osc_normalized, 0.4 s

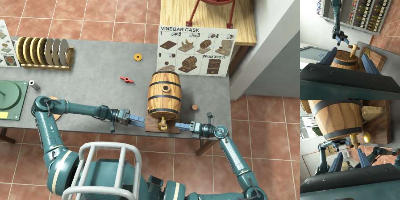R 411 -177 158, 1 91 -41, 11 -41 -90, 45. L 384 11 128, 2 -100 -2, -4 1 -100, 78. Base. Camera 59 -128 1377, 34 10 -93, 28 -96 0

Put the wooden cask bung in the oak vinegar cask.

[0.167, -0.123, 0.150, -0.306, -0.305, -0.032, -0.05, -0.061, 0.132, 0.087, 0.000, 0.000, 0.000, -0.41, 0.000, 0.000, 0.000]
